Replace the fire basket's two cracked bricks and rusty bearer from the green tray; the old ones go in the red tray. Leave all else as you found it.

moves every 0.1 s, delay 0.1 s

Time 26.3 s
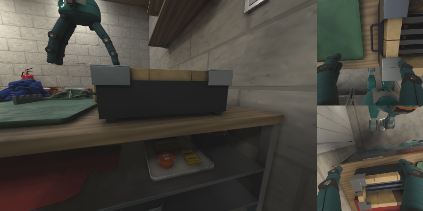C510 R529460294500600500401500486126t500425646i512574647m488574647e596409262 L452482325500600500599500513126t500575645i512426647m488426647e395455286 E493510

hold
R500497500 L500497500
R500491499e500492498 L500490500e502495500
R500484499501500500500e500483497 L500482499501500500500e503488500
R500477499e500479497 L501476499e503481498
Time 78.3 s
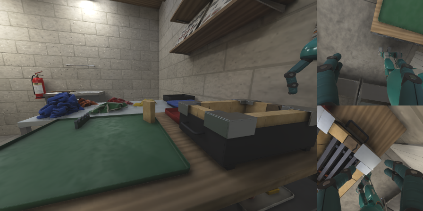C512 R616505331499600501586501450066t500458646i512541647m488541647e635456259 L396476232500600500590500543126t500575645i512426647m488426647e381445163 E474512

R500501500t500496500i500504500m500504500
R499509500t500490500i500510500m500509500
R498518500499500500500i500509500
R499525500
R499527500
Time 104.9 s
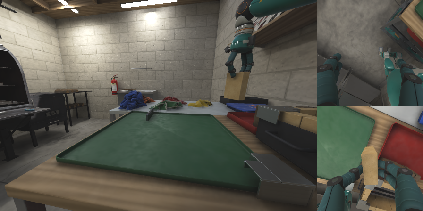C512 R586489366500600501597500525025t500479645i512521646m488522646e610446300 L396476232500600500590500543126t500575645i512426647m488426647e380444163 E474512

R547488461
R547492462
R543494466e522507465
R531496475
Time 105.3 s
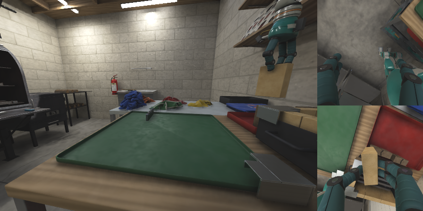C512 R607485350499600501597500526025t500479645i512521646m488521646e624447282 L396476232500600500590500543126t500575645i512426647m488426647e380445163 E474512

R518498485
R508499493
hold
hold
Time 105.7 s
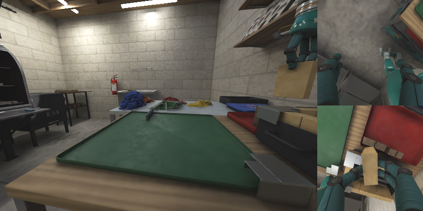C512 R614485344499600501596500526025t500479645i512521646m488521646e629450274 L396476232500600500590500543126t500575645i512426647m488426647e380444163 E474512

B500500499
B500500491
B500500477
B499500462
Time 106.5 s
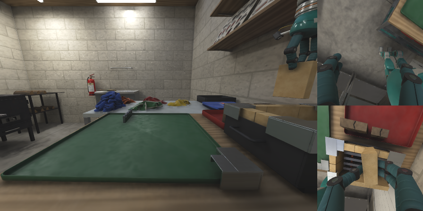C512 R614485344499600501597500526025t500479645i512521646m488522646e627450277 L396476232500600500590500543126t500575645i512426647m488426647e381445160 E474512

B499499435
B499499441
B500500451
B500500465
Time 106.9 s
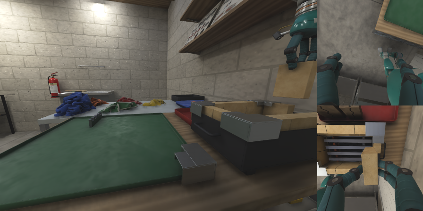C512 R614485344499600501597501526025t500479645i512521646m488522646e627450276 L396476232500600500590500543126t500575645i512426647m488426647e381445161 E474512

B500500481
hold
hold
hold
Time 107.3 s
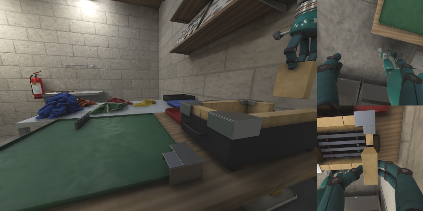C512 R614485344499600501597500526025t500479645i512521646m488521646e629450274 L396476232500600500590500543126t500575645i512426647m488426647e380444164 E474512

hold
hold
R500503499
R500508499500500499500
R500509499
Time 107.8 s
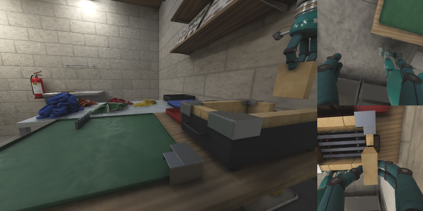C512 R614486344499600501597500526025t500479645i512521646m488521646e629450274 L396476232500600500590500543126t500575645i512426647m488426647e380445163 E474512

R500508500501500499500
R499506500
R499505500
R500507500
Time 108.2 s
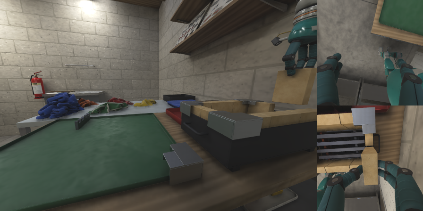C512 R614490344501600501597499526025t500479645i512521646m488521646e630450272 L396476232500600500590500543126t500575645i512426647m488426647e380444163 E474512

R500509499
R500510499
R500512500
R500513500t500531484i500471488
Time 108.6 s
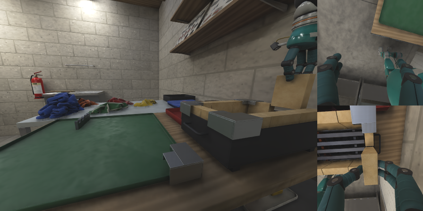C512 R614495344501600501597499526025t500479645i512521646m488521646e630450271 L396476232500600500590500543126t500575645i512426647m488426647e380444163 E474512

R500514500
R500517500
R500519501
R501520501
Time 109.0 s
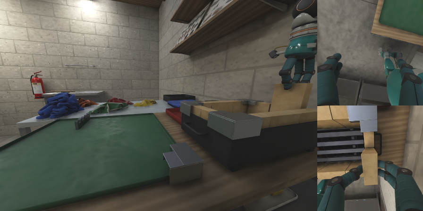C512 R614503344501600501597499526025t500479645i512521646m488521646e630450271 L396476232500600500590500543126t500575645i512426647m488426647e380445163 E474512

R502521500
R501520500e501504500
R500517500
R500514500
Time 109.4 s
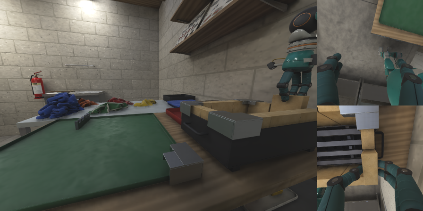C512 R614513344501600501597499526025t500479645i512521646m488521646e630451271 L396476232500600500590500543126t500575645i512426647m488426647e380445163 E474512

R500513499
R499510499
R499507499
R499504500
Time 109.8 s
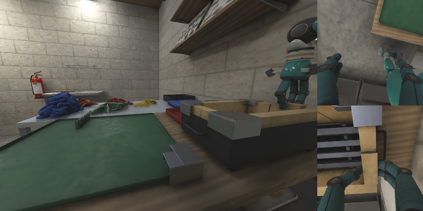C512 R614519344501600501597499526025t500479645i512521646m488521646e630451271 L396476232500600500590500543126t500575645i512426647m488426647e380444163 E474512

R500503500
hold
hold
R500500500t500524489i500478491m500477491
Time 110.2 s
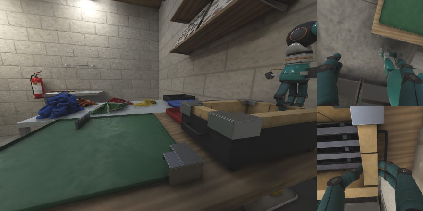C512 R614521345501600501597499526026t500479645i512521646m488521646e630451272 L396476232500600500590500543126t500575645i512426647m488426647e380445163 E474512

Rt500509497i500492498m500492498
R500499500t500499500i500501500m500501500
R500498500t500498500i500502500m500502500
Rt500498500i500503500m500503500
R500496499t500497500i500504500m500504500
R500486499t500492500i500507500m500507500
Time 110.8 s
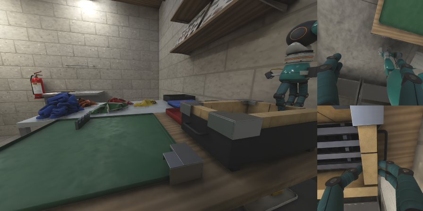C512 R614521344501600501597499526032t500475645i512524647m488524647e630451272 L396476232500600500590500543126t500575645i512426647m488426647e380445163 E474512

R498476499
R486470495500502500500
R472470490500505500500i500502500
R458479484499507500500e501502499
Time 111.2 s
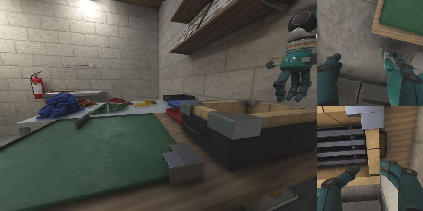C512 R610510343501600502597499524045t500468645i512531647m488531647e631451270 L396476232500600500590500543126t500575645i512426647m488426647e380445163 E474512

R448490480499509500500e499502504
R444496480500511500500e497499508
R442499479499512501500e495497512
R443500479499512501500e492496517
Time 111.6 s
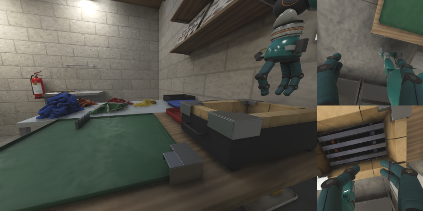C512 R587505334501600501600498509046t500468645i512531647m488531647e630451272 L396476232500600500590500543126t500575645i512426647m488426647e380445163 E474512

R443501478499512501500
R443500479500513501500
R443500479500514501500
R443500479500514501500
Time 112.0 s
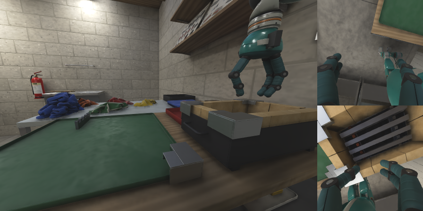C512 R562505324501600501599499490046t500468645i512531647m488531647e625448281 L396476232500600500590500543126t500575645i512426647m488426647e380444164 E474512

R443500478500514501500
R443502479499513501500e466487536
R444506479499512501500
R446513480500512501500
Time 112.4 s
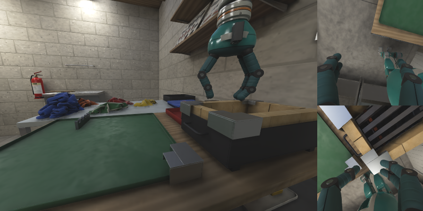C512 R537506314501600500596499470046t500468645i512531647m488531647e612444297 L396476232500600500590500543126t500575645i512426647m488426647e380445163 E474512

R449523481500511501500
R461534486500510501500
R474541490500508501500
R487533495500505501500
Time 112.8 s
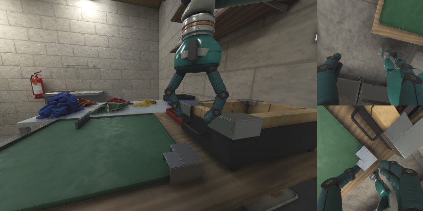C512 R517518307501600500590499456046t500468645i512531647m488531647e591443312 L396476232500600500590500543126t500575645i512426647m488426647e381444163 E474512

R496521498500503501500e493505506
R500510500
R501503500
hold
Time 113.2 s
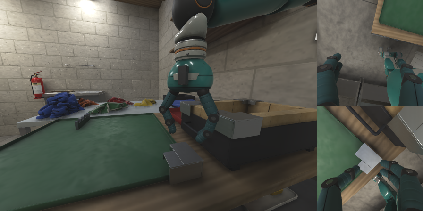C512 R515526306500600500588500452046t500468645i512531647m488531647e586446316 L396476232500600500590500543126t500575645i512426647m488426647e380444164 E474512

hold
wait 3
R500501501
hold
hold
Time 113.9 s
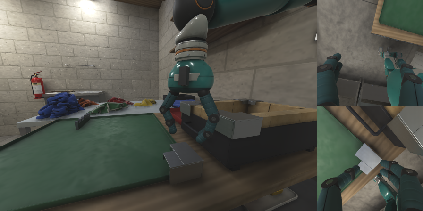C512 R515526306500600500588500452046t500468645i512531647m488531647e586447316 L396476232500600500590500543126t500575645i512426647m488426647e380444163 E474512

hold
R500506499t500491501i500509500m500509500
R500512499500501500500t500483501i500517500m500517500
R500516499t500482500i500518500m500518500
R500518499
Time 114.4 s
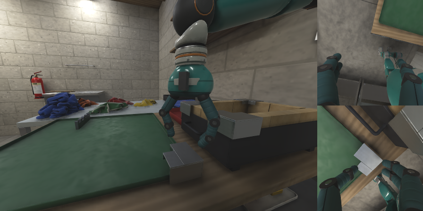C512 R515529306500600500587500452062t500460646i512539647m488539647e585448316 L396476232500600500590500543126t500575645i512426647m488426647e380444164 E474512

R500520499
R500520500
R500516500
R500511500
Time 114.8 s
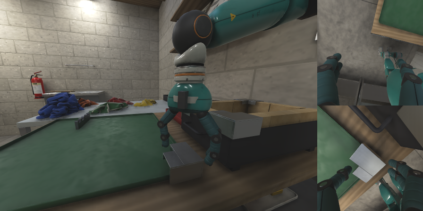C512 R515537306500600500587500451085t500448645i512550647m488550647e584452318 L396476232500600500590500543126t500575645i512426647m488426647e380444164 E474512

R500506500
hold
hold
hold
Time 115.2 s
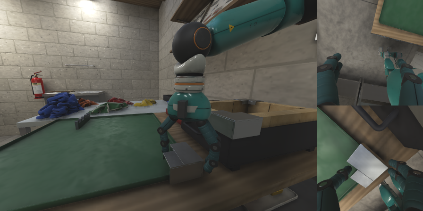C512 R515541305500600500587500451085t500448645i512550647m488550647e583454319 L396476232500600500590500543126t500575645i512426647m488426647e380444164 E474512

Rt500508500i500495500m500496500
hold
Rt500506500m500496500
Rt500501500i500495500m500496500
Ri500495500m500495500
Rt500501500i500495500
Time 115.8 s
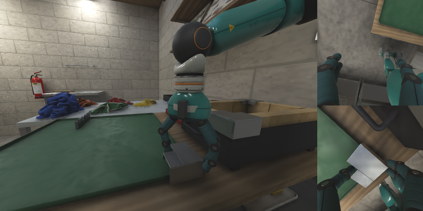C512 R515541306500600500587500451073t500455645i512545647m488546647e583454319 L396476232500600500590500543126t500575645i512426647m488426647e380444163 E474512

Rt500503500i500495500m500495500
Rt500505500i500495500m500495500
Rt500505500i500500499m500495500
R500500500t500505500i500501500m500495500
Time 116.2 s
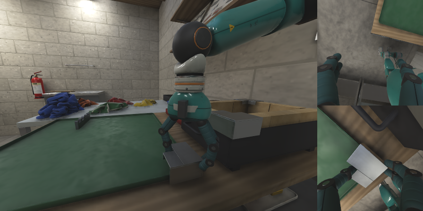C512 R515541306500600500587500451064t500458645i512540647m488540647e583454319 L396476232500600500590500543126t500575645i512426647m488426647e380444163 E474512

Rt500500501m500495500
Rt500506499i500494500m500495499
Rt500521496i500483498m500485497
Rt500534489i500473494m500475493
Rt500537487i500472493m500472492
Rt500538486i500470492m500470492
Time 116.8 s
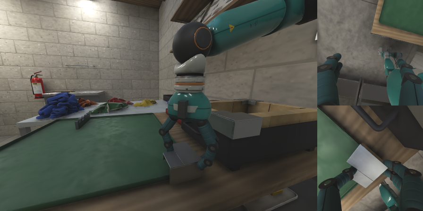C512 R515541306500600500587500451057t500463645i512538646m488536646e583454319 L396476232500600500590500543126t500575645i512426647m488426647e380444163 E474512

Rt500537487
hold
Rm500470492
R500496500
R500490500
R500481500
R500473500e506485494
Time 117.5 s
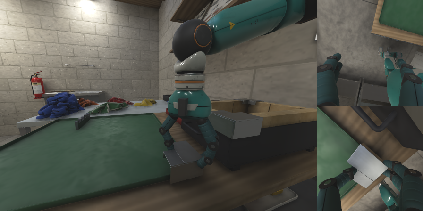C512 R515539305500600500587500451056t500464645i512538646m488536646e583453319 L396476232500600500590500543126t500575645i512426647m488426647e380444163 E474512

R500460500e508478491
R500447500e511476486
R508442501e519476483
R521446505
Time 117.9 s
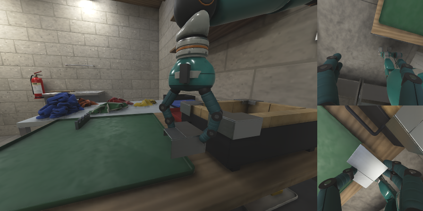C512 R515522305500600500587500452056t500464645i512538646m488536646e587445315 L396476232500600500590500543126t500575645i512426647m488426647e381444163 E474512

R535454508
R548468511
R557481513500501500500
R560491514
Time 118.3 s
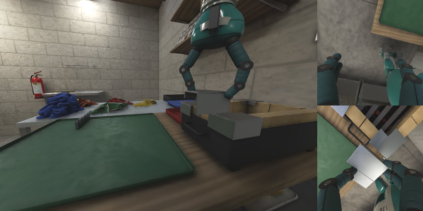C512 R530502309500600500587501452056t500464645i512538646m488536646e605441302 L396476232500600500590500543126t500575645i512426647m488426647e381445163 E474512

R560497514
R560499514
R561499514e529515457
R562499514
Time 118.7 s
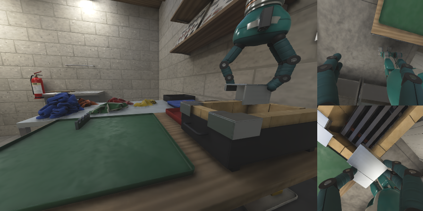C512 R556500315499600500587501451056t500464645i512538646m488536646e624447282 L396476232500600500590500543126t500575645i512426647m488426647e380445163 E474512

R561499514500501499500
R561500514
R561500515e509509474
R561500515e507509479
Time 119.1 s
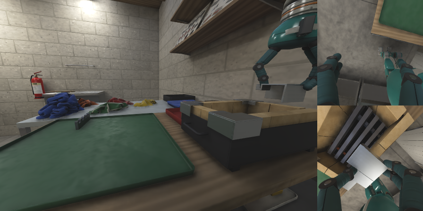C512 R584500321499600500587501450056t500464645i512538646m488536646e633452266 L396476232500600500590500543126t500575645i512426647m488426647e380445163 E474512

R559503514e504505486
R556507514e503502489
R543510511e501501494
R526512507e501501497
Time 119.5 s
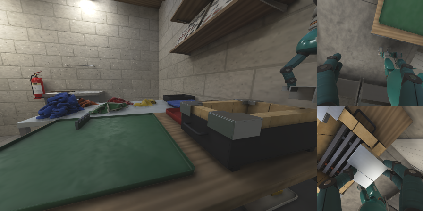C512 R610502328499600500587501450056t500464645i512538646m488536646e635455258 L396476232500600500590500543126t500575645i512426647m488426647e380445163 E474512

R512510504
hold
hold
hold
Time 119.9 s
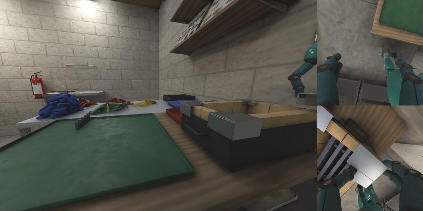C512 R617507330499600500587501450056t500464645i512538646m488536646e635456257 L396477232500600500590500543126t500575645i512426647m488426647e380445163 E474512

hold
hold
R500507500
R501515501501501500500
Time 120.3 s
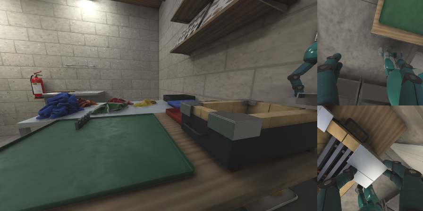C512 R617507330499600501587501450056t500464645i512538646m488536646e635456257 L396477232500600500590500543126t500575645i512426647m488426647e380445163 E474512

R501517501
R500516501
R499514500
R499511500
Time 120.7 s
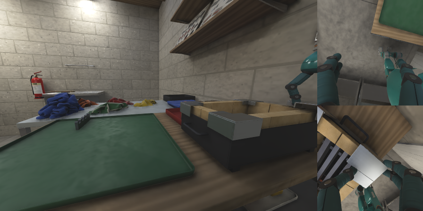C512 R617515330499600501586501449056t500464645i512538646m488536646e635456257 L396477232500600500590500543126t500575645i512426647m488426647e380445163 E474512

R500510499
R500508500e500503501
R500504500e500504500
hold
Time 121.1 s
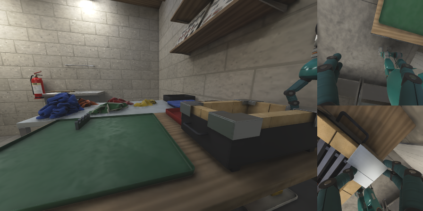C512 R617519330500600501586501449056t500464645i512538646m488536646e635456257 L396476232500600500590500543126t500575645i512426647m488426647e380444163 E474512

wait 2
R500501500t500528492i500477495m500477495
R500500500t500510498i500492499m500492499
Rt500499500i500501500m500501500
R500499500t500498500i500502500m500502500
R500498500t500497500i500503500m500503500
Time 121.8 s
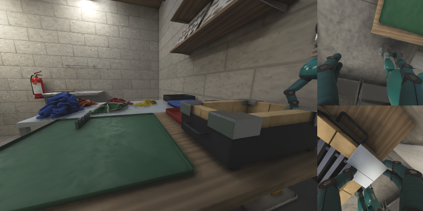C512 R617518330500600501586501449058t500462645i512539646m488537646e635456257 L396476232500600500590500543126t500575645i512426647m488426647e380444164 E474512

R500497500t500497500i500504500m500503500
R500488500t500488500i500512500m500512500
R498478500500501500500t500487500i500512500m500514500
R490470502499505500500t500491500i500506500m500509500
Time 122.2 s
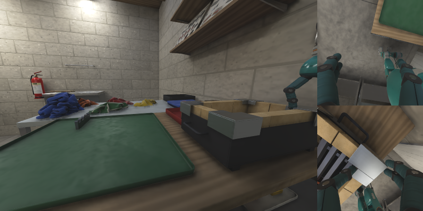C512 R617516330499600501586501449070t500457645i512545646m488542646e635456257 L396476232500600500590500543126t500575645i512426647m488426647e380444163 E474512

R478467505499511499500t500497500m500503500
R461477510498519498500e493494527
R448490513497526497500e489492537
R442499514496530497500e484489543
